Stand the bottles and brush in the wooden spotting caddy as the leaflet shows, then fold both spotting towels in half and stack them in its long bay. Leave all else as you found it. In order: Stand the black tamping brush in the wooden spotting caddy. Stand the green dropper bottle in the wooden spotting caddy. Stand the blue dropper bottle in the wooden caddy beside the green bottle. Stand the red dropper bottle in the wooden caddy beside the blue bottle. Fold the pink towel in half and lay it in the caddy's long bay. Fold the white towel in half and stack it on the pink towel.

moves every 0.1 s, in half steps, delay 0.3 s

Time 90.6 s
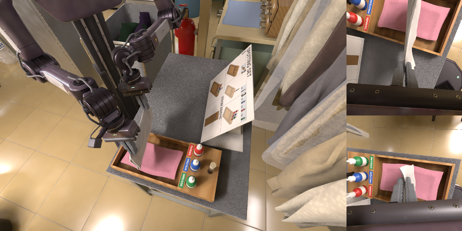C555 R454631302520594472404524511004e371588373 L461631350520594472403524511004e490584442

B501500475
B501500482
B501500489
B501500495
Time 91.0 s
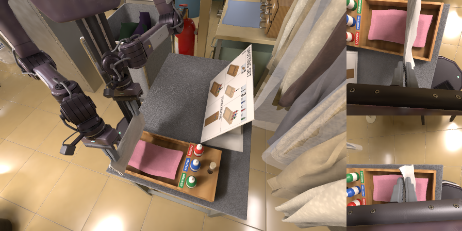C555 R440631297517594470406524523004e365588377 L452631344516594470405524522004e492584432

hold
hold
hold
hold
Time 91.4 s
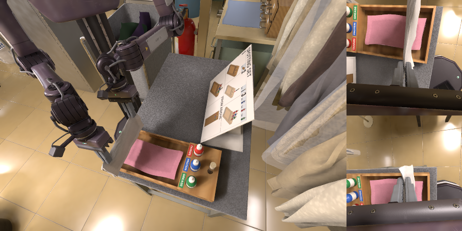C555 R435630296515594469407524526004e364588378 L449630342515594469406524526004e492584428

hold
hold
hold
hold
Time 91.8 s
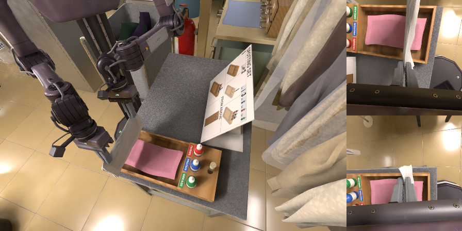C555 R435630296515594469407524526004e364588378 L450630342515594469406524526004e492584429

hold
hold
hold
hold
